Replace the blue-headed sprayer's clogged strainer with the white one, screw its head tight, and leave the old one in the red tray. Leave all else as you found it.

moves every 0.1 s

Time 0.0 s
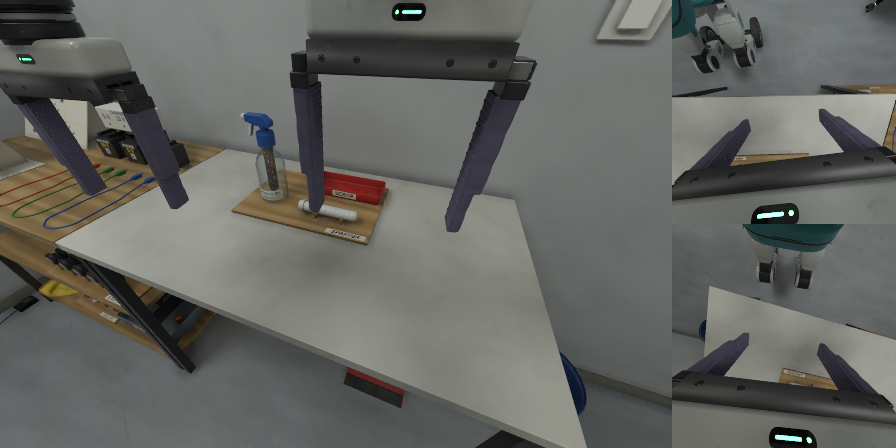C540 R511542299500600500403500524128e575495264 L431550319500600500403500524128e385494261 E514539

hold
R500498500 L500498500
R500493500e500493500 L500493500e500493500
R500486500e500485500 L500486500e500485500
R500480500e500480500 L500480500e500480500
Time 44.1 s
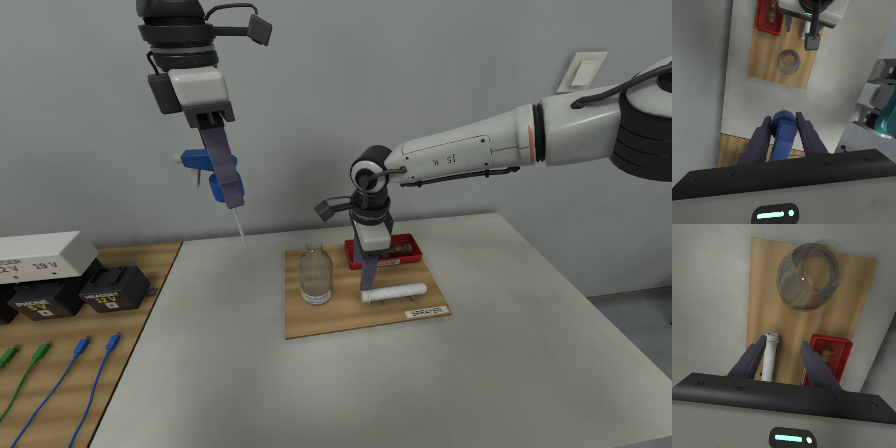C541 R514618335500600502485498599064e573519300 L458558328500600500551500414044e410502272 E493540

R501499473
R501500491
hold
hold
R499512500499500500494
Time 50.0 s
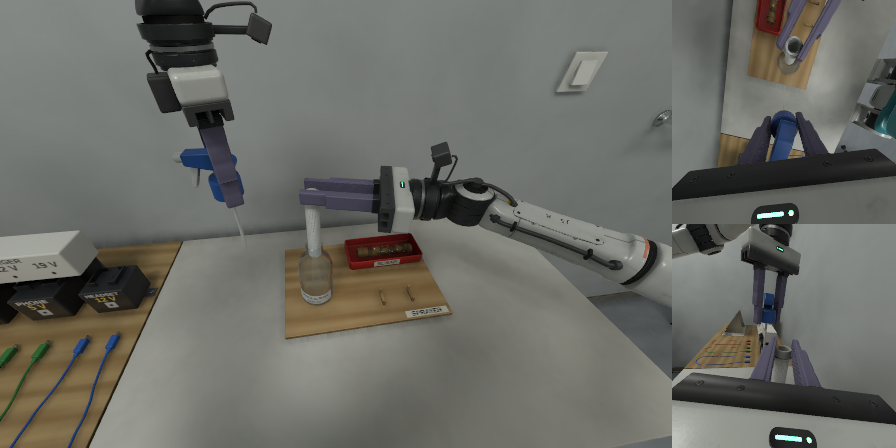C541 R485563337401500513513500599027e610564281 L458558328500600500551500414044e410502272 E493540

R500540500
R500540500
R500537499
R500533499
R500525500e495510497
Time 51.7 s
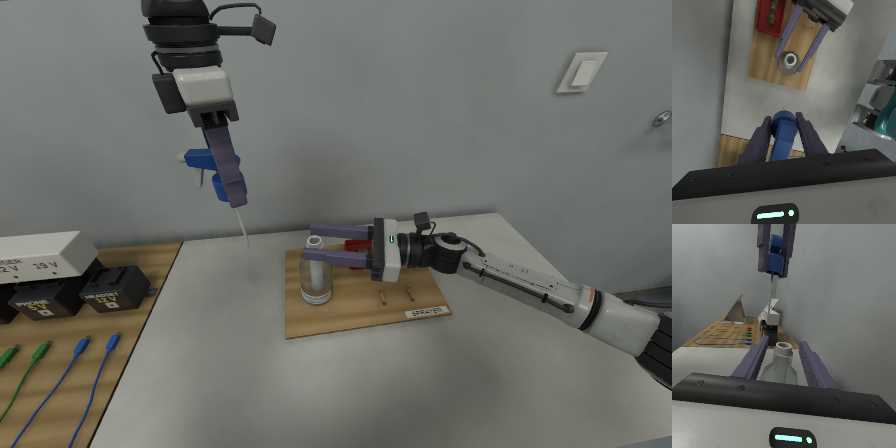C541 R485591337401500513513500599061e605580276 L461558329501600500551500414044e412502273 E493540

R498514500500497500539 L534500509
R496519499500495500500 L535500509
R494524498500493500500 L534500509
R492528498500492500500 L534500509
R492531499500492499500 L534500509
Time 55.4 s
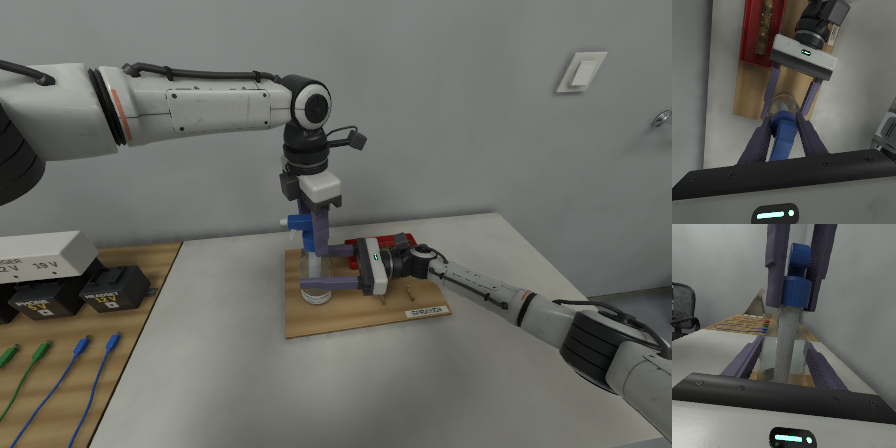C541 R480610336400500494494500600074e589587282 L489593337501600500552500414044e433518286 E493540

L497502499
L498501498
L500501498
L502501499
L503501500
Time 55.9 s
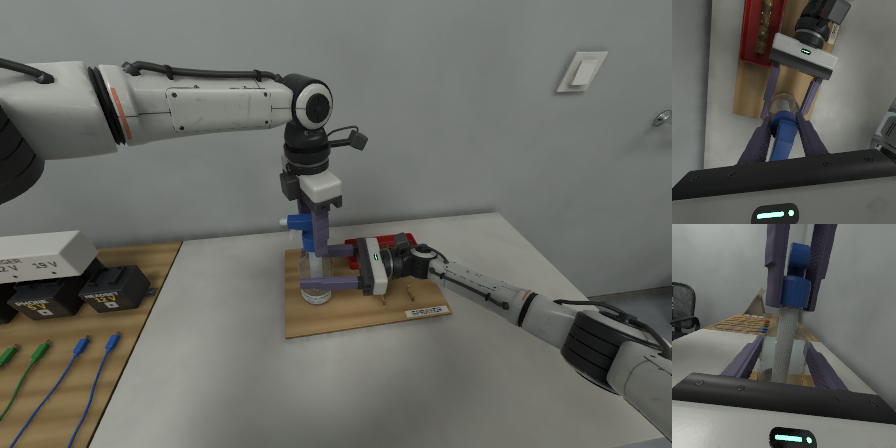C541 R480610336400500494494500600074e589587282 L489593336500600500552500414044e433518286 E493540

L502501501
L500500503
L498499502
L497499501
L497500500
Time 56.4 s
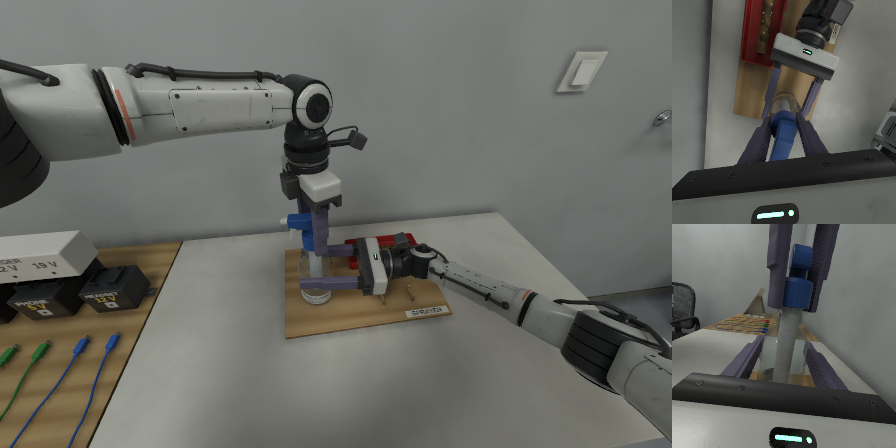C541 R480610336400500494494500600074e589587282 L488594337500600500552500414044e434518286 E493540

L498500498
L500501498
L502502499
L503502499
hold
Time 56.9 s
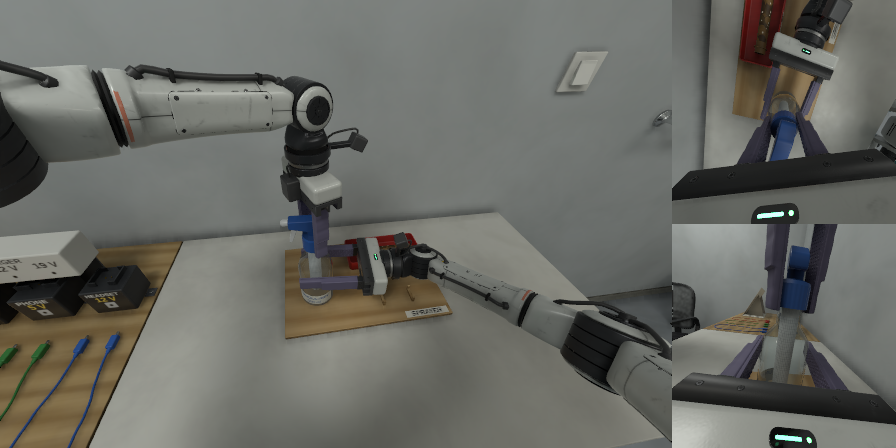C541 R480610336400500494494500600074e589587281 L488594336500600500552500414044e433518286 E493540

L501501501
hold
L500500501
L498500501
L498500500
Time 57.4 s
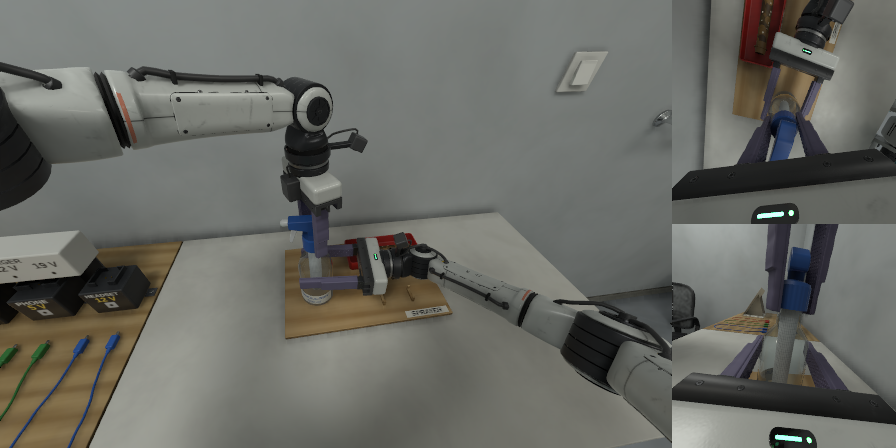C541 R480610336400500494494500600074e589587281 L488594337500600500551500414044e434519286 E493540

L498499499
L499499498
L501500498
L501503500
L501505501
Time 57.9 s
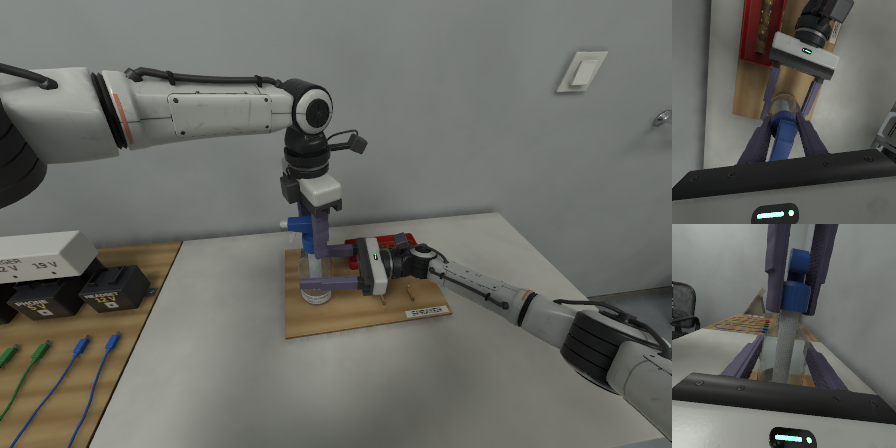C541 R480610336400500494494500600074e589587282 L488595336500600501551500414044e433518286 E493540

hold
hold
hold
L500503500499522500500e502501501
R500500499500499500500 L500503500499545500500
R500500499501498500500 L500503500500553501500
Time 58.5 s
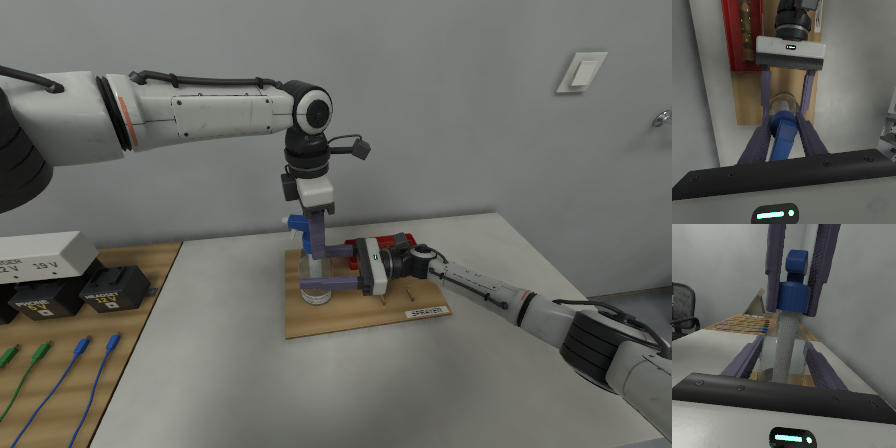C541 R480610336400500494494501600074e589587282 L488595337500600500521500402044e433520287 E493540

R500500499501497500500 L500503500500553500500
R500500499 L500503501500553500500e499505501
R500500499501498500500 L500503502500553500500
R500500499501497500500 L500503502501553500500
R500500499501497500500 L500503502501553500500
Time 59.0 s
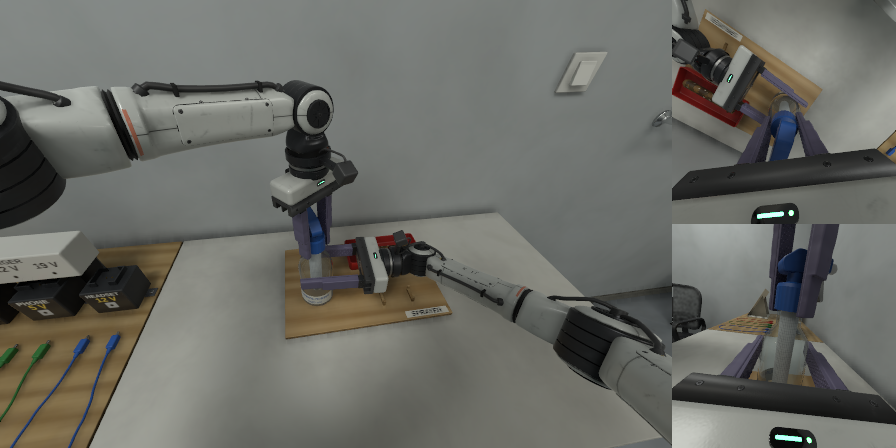C541 R480610336400500490490501600074e587587283 L488595336500600499435499424044e432523287 E493540

R499500499501498500500 L500503503501553500500e499505501
R499500499501498500500 L500503503501553500500
R499500499501497500500 L500503503501554500500
R499500499501497500500 L500503503501554499500e498504501
R499500499501497500500 L501503503501553499500
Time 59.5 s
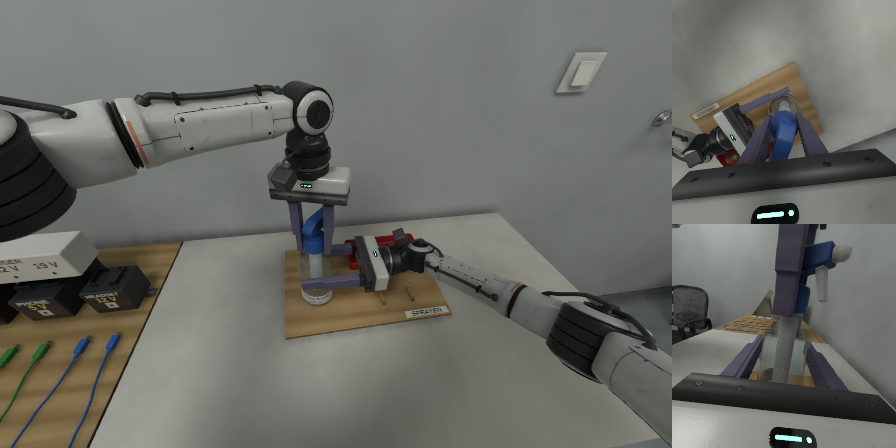C541 R480610335401500486486501599074e585586285 L488596336500600498403500525044e432526288 E493540

L501503503501553499500
R498500499501498500500 L501503503501553499500
R498500499501497500500 L501503502501553499500e498503500
R498500499502497500500 L501503502501553499500
R498500499501497500500 L502502502501553499500
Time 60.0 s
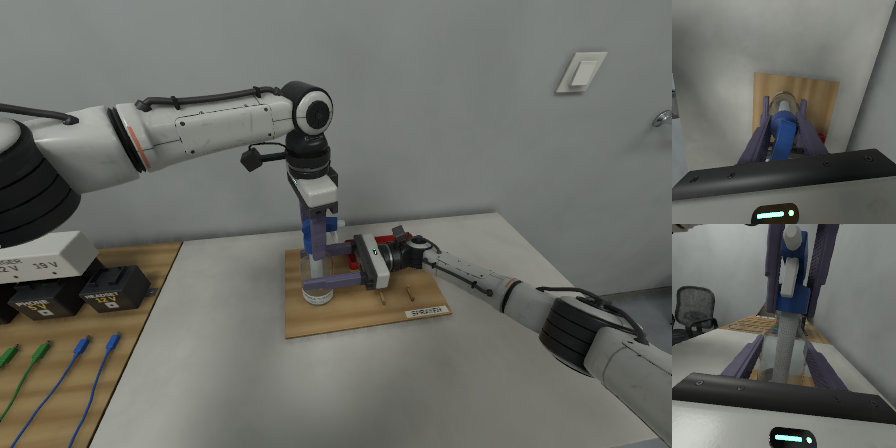C541 R481610335402500482482501598074e583585286 L488596336500600499460501591044e431528288 E493540

L502502502501554499500e498503500
R497500499501498500500 L502502501500554499500
R497500499501497500500 L502502501500553500500
L501502501500553499500e500503501
R497500499501498500500 L501502500500553499500
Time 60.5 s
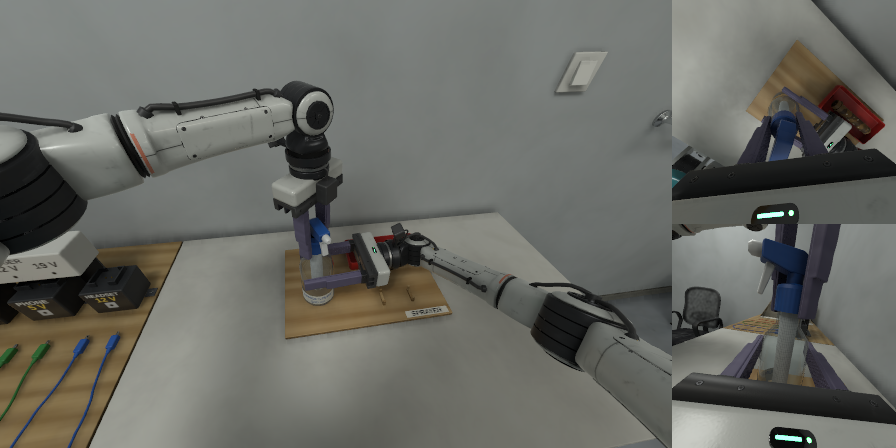C541 R481610335402500478478501598074e581584287 L488596337500600500564500577044e431530289 E493540

R498500499501497500500 L501502500500554500500
L501502500500554500500e501503501
R498500499500498500500 L501502500499553500500
R498500499501498500500 L501502500500553500500
R498500499501498500500 L500502500500553500500e499502500
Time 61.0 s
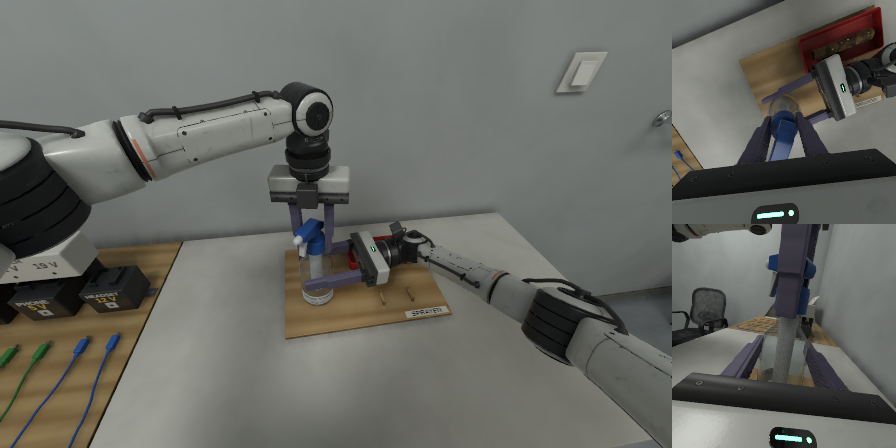C541 R481610334403500474474501597074e578584289 L488596337500600500599500486044e431532289 E493540

R498500499501498500500 L500502500500553500500
R499500500500498500500 L499502500500549500500
R499500500 L498502501500530500500e499509501
hold
hold
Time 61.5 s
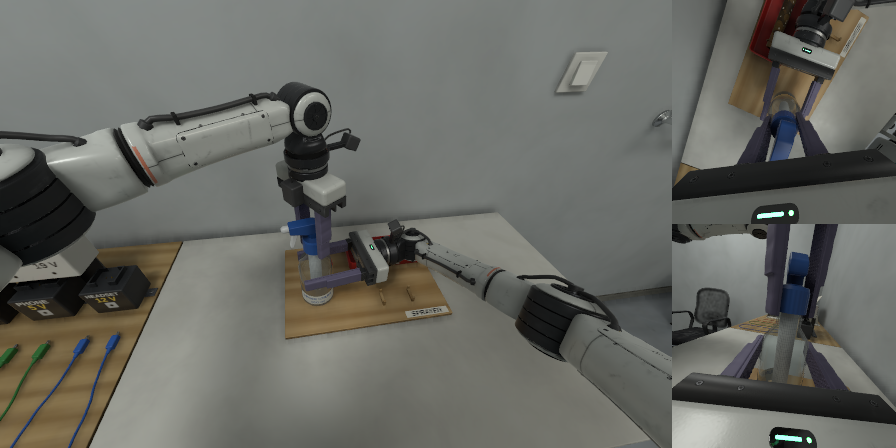C541 R480610334404500472472501596074e576583290 L488596337501600500569499427044e430534289 E493540

R500500500501499501500
hold
hold
L498502500500500501540
L498502500500500501540
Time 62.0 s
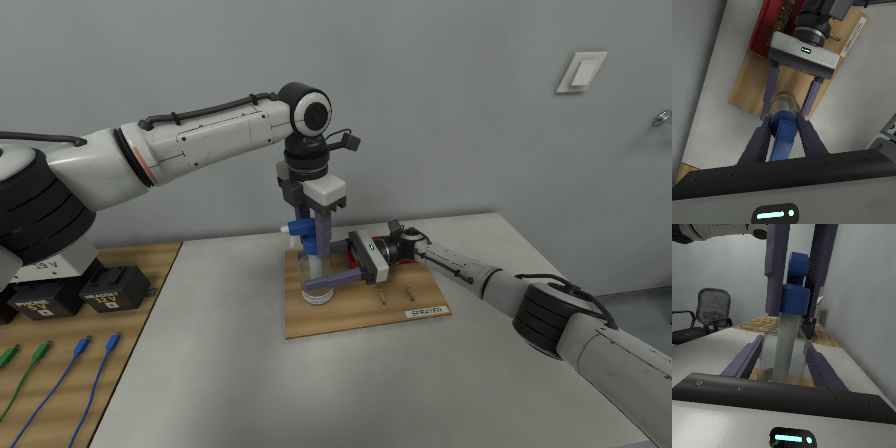C541 R480610334404500471471501596074e575583290 L488596337500600500569500427044e430534289 E493540

L498502501500500500540
L499502501500500500540
L500500500500500500540
L500500500500500500540
R499500500 L500500500500500500540
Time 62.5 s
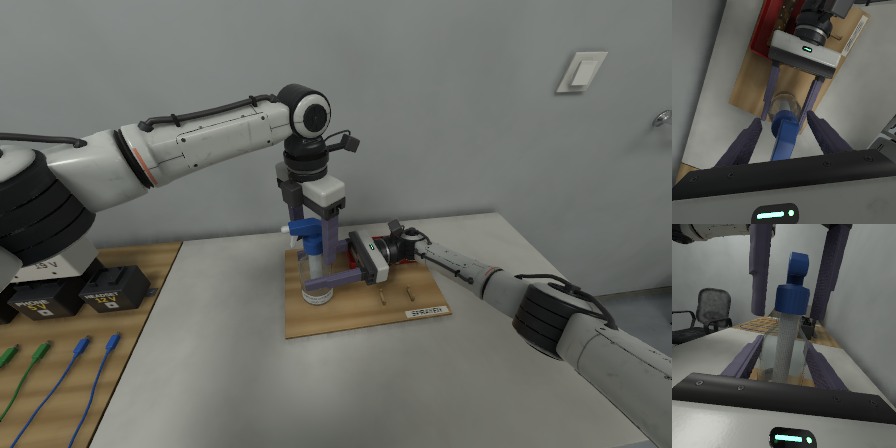C541 R480610334404500471471500596074e575583290 L488597337500600500569500427087e430534289 E493540

L500500500500500500540
L500500500500500500519
hold
L501500500500497500500
L502499500500478500500
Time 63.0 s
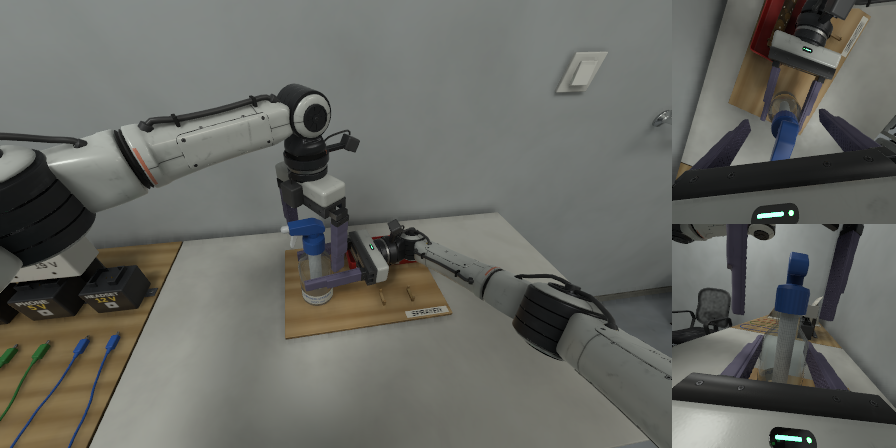C541 R480610334404500471471500596074e575583290 L488597337500600500569500428128e430534289 E493540

L502499500500458500500
L500500500500449500500
L500500500500448500500e501497500
L500500500500448500500
L500499500500447500500
